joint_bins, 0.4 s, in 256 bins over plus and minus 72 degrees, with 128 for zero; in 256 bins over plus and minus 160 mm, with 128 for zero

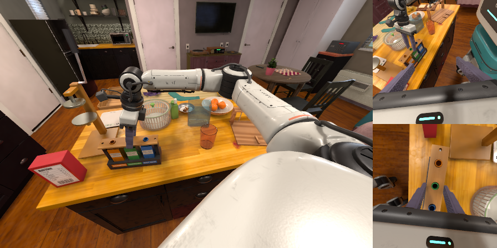R joints 92 37 -89 90 -88 76 -2, 547 -125 147, 16 23 -96, 82 -58 0, 51. L joints 67 61 -33 117 -57 85 -30, 368 136 340, 2 -75 -66, -100 0 -3, 128. Torso joints 384. Base. Head -42 40. Camera 133 -57 530, 57 -52 -64, -67 -74 0

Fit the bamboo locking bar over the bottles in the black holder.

126 128 127 129 127 126 128 92 128 128 128 128 128 128 128 255 128 128 128 128 128 128
